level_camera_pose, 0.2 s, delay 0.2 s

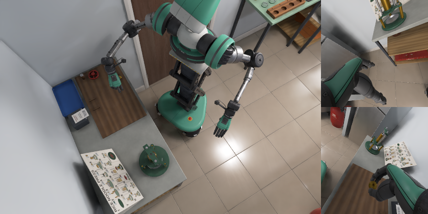R -359 1369 730, 0 100 1, 33 1 -95, 19, tips 15 29 124, 24 63 125, 6 64 125, -10 43 56, -22 42 51. L 327 1488 462, 0 100 1, 50 -2 86, 96, tips 15 12 123, 21 -101 126, 4 -106 126, -13 -107 122, -28 -104 102. Base. Camera 1609, -5 92 39, 100 5 0
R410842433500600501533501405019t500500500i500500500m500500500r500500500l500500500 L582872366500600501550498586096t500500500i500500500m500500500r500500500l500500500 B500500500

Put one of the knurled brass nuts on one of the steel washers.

R416829412500600500504500400005t501514496i499493498m500492497 Li500496499
